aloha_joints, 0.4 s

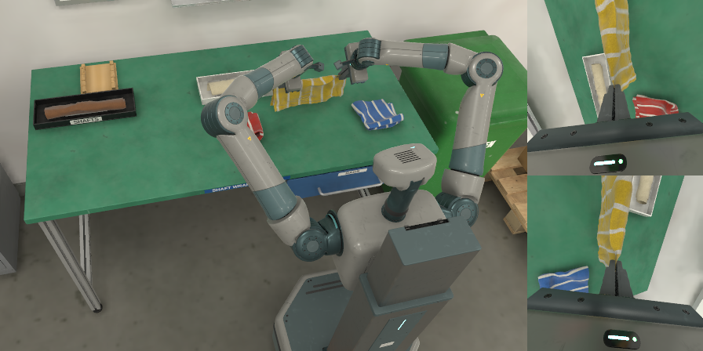R joints 136 21 -111 98 -79 73 -17, 663 -66 1019, 54 0 -84, 84 0 54, 3. L joints 143 30 -121 102 -75 67 -26, 662 163 1019, 53 0 -85, -85 -1 -53, 2. Torso joints 443. Base. Camera -574 588 2195, 58 -18 -80, -24 -97 5
[2.497, 0.527, -2.114, 1.779, -1.312, 1.174, -0.453, 0.02, 2.381, 0.368, -1.935, 1.703, -1.379, 1.273, -0.305, 0.02, 0.443, 0.000, 0.000, 0.000]

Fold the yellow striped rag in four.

[2.510, 0.538, -2.142, 1.856, -1.446, 1.103, -0.348, 0.00, 2.391, 0.379, -1.960, 1.776, -1.496, 1.215, -0.213, 0.00, 0.443, 0.000, 0.000, 0.000]
